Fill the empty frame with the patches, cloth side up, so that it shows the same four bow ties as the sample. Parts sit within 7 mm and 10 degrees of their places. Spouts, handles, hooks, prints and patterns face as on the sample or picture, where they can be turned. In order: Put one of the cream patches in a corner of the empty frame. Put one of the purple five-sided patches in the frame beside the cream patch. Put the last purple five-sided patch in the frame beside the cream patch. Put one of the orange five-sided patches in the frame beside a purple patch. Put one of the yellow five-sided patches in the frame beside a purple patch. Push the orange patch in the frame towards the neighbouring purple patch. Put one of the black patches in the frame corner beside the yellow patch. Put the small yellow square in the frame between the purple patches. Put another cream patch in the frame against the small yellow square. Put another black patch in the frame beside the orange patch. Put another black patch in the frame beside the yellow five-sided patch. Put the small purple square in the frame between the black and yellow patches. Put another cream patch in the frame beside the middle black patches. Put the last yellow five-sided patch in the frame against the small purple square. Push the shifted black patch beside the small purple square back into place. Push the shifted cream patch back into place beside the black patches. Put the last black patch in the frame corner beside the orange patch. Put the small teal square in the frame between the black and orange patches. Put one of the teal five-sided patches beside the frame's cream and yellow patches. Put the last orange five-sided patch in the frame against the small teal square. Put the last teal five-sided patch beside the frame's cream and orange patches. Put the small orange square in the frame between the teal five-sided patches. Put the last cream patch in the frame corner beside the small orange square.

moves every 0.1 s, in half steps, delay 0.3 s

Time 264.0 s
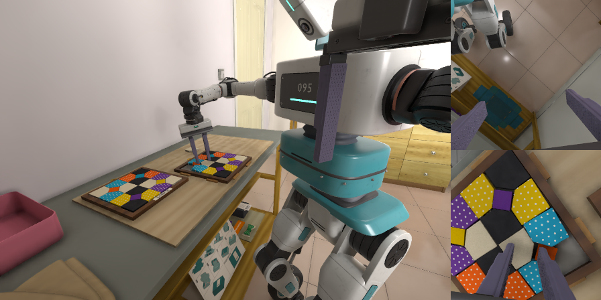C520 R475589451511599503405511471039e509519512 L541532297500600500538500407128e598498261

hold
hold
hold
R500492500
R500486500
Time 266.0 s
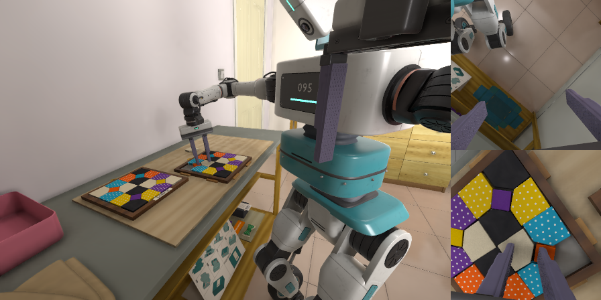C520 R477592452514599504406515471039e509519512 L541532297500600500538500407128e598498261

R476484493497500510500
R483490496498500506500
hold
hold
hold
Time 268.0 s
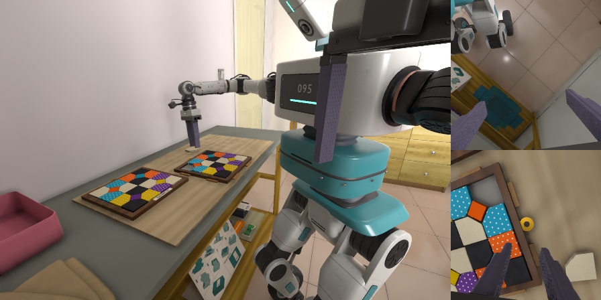C520 R463583483506599488457513589046e529516522 L541532297500600500538500408128e598498261

R482512561497578500500e524500507
R482514556499574502500
R484514550499564502500
R491514537500546500500
R494514523500530500500
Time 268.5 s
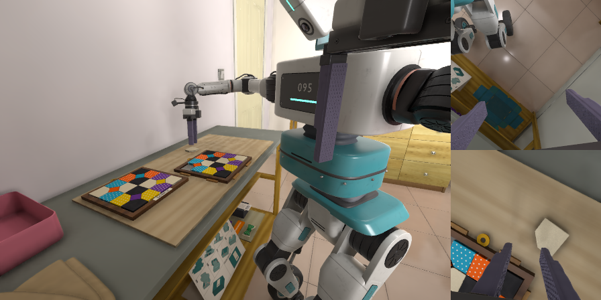C520 R458586499495599484529517594046e536516524 L541532297500600500538500407128e598498261

R495508511500516500500
hold
R500500500
hold
R500502500502498501500
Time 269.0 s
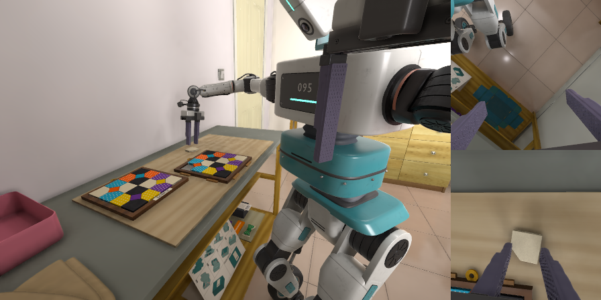C520 R456589507490599486558517579046e537516524 L541532297500600500538500407128e598498261

R503508500502496501500
R503516500
R502524501500496500500
R500528500
R500524500
R500520500
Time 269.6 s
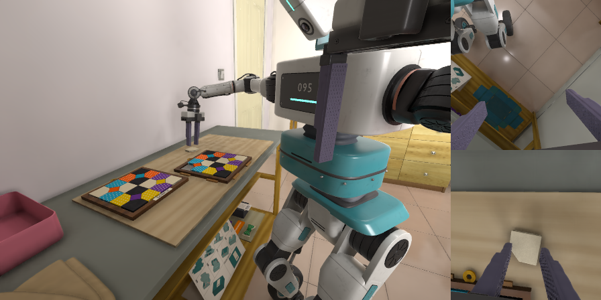C520 R457591506490599486556517581046e537516524 L541532297500600500538500407128e598498261

R500514500
R500510500500500500468
hold
hold
hold
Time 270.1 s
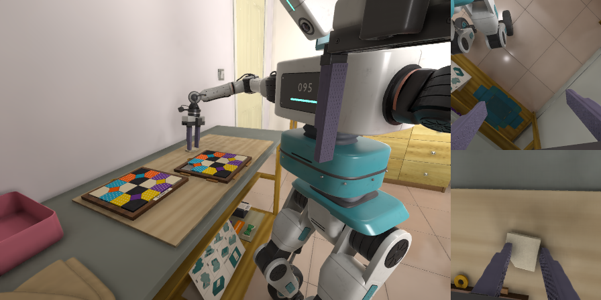C520 R457595507490598486555517582046e537515524 L541532297500600500538500407128e598498261

hold
hold
R507514510
R507502510505500496493
R509488509505498496504
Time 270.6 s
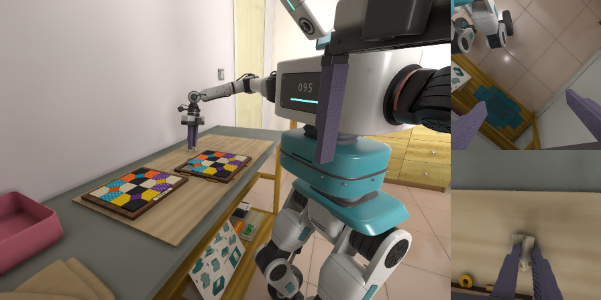C520 R456595505489598484555519581019e537516524 L541533297500600500538500408128e598498261

R504464491501490498500
R503444468497476500500
R505446445496456502500e493506500
R507462424493440503500e482510497
R509480408490426500500
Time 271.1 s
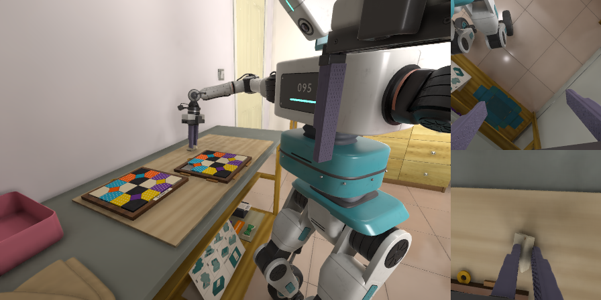C520 R457588504491598485548518586019e537515524 L541532297500600500538500407128e598498261

R510494399490418500500
R511500395488416499500
R511502395490416497500
R511502398491416496500
R510502399492418494500
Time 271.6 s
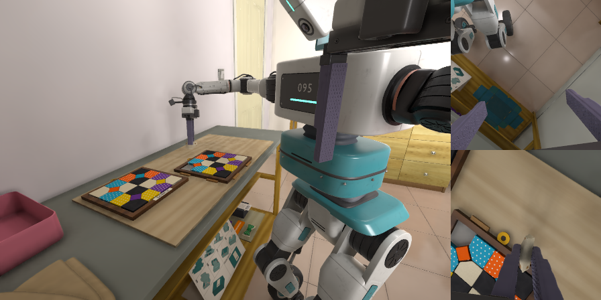C520 R459583481502597476489524596019e527517521 L541532297500600500538500408128e598498261

R508500405492424494500
R509500415495432494500e422502447
R507506439496450495500e441500456
R503512461497468498500e463502469
R501510481498484499500
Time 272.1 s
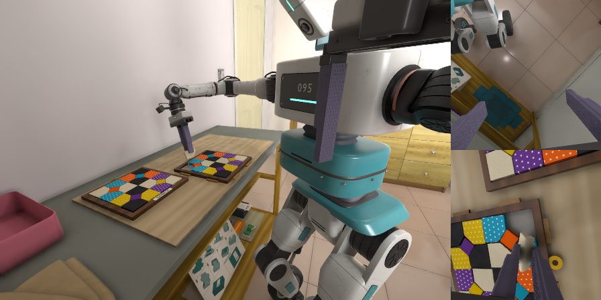C520 R462583454525594479427533560019e505518509 L541532297500600500538500407128e598498261

hold
hold
hold
R498524503498502499500
R495544504499504502500
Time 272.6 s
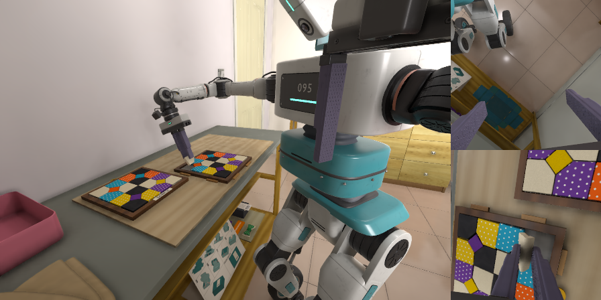C520 R462585447532594484417535543019e500519505 L541532297500600500538500407128e598498261

R491538506506504512500
R488518506513502526500
R493508500517500532500
R500508493517500532500
R502506494511500520500
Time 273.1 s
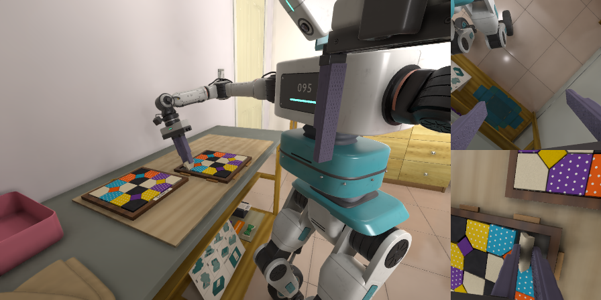C520 R461591448526596486416529545019e501519506 L541532297500600500538500407128e598498261

hold
hold
R500500500500500500540
R500500500500500500540
R500500500500500500540
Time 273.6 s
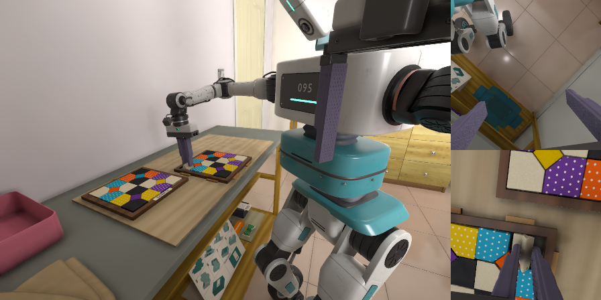C520 R461592447508600495412509547018e503519508 L541532297500600500538500407128e598498261

R500500500500500500540
R500500500500500500538
hold
hold
hold
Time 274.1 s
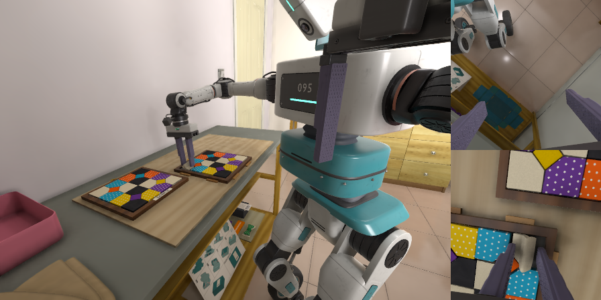C520 R461592447508600495412509547058e503519508 L541532297500600500538500407128e598498261

R500498500
R499488502504500508500
R497478500508500516500
R497482500506500512500
hold
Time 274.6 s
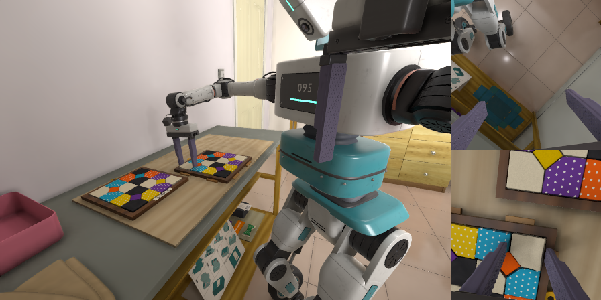C520 R461592447507600496412508547062e503519508 L541532297500600500538500407128e598498261

hold
hold
R503484495500500500540
R508464489500500500540
R512440479500500500540
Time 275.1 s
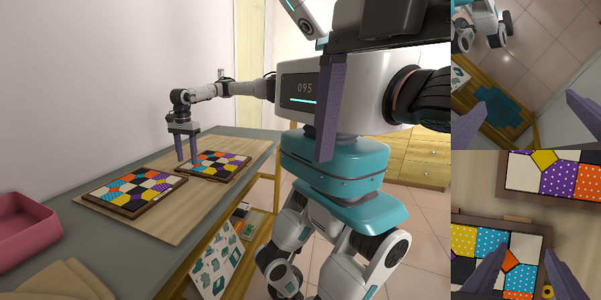C520 R460589447500600499412500548062e504518509 L541532297500600500538500407128e598498261

R515422472500500500540
R517408466503500500539
R519404462e471470472
R522402462e472464470
R522404462
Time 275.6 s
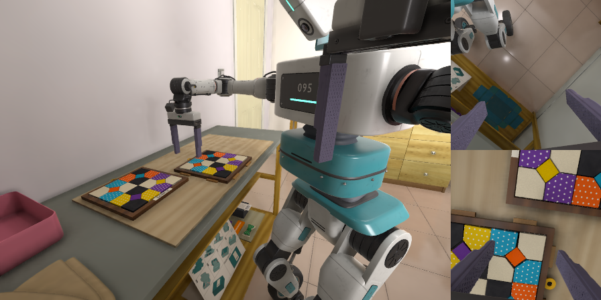C520 R464572441500600500412500548114e501515506 L541532297500600500538500407128e598498261

R521408461498500499500
R519410462
R520418465e483450466
R518430468e492442470
R513452478e498456479
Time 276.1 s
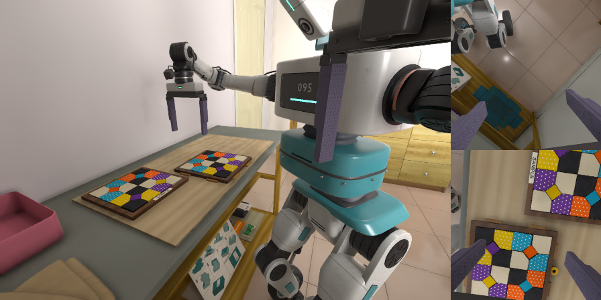C520 R469548432500600500412500548128e493506497 L541532297500600500538500407128e598498261

R508474486e499474487
R502490494
hold
hold
R500500500
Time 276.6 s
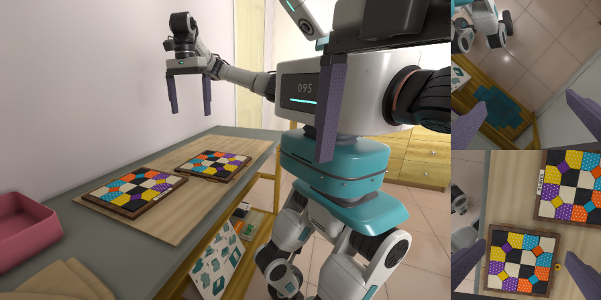C520 R472534425500600500412500548128e492496492 L541532297500600500538500407128e598498261

hold
hold
hold
hold
hold
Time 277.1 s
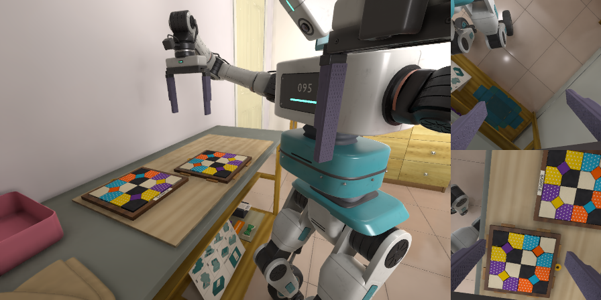C520 R472534425500600500412500548128e492496492 L541532297500600500538500407128e598498261

hold
hold
hold
hold
hold
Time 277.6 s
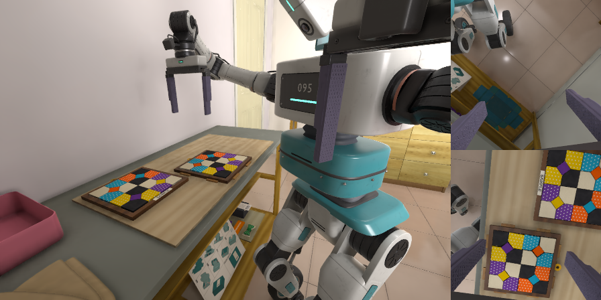C520 R472534425500600500412500548128e492496492 L541532297500600500538500407128e598498261

done
